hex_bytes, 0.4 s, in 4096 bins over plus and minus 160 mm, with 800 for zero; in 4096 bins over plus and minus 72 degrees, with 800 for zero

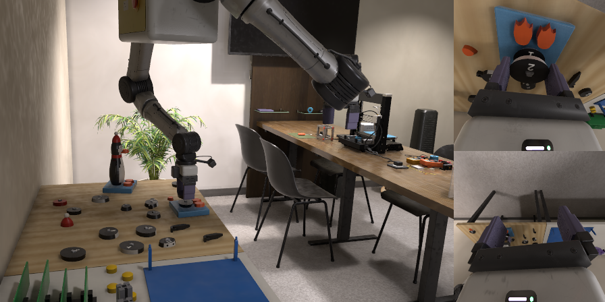R 358 187 1311, 0 100 0, 45 0 -89, 94. L -124 456 1380, 0 100 -1, 38 0 -93, 64. Base. Camera 1323, 1 22 98, 100 -4 0

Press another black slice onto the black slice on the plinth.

8008008008008008000008028028DA8008008006B9800800800
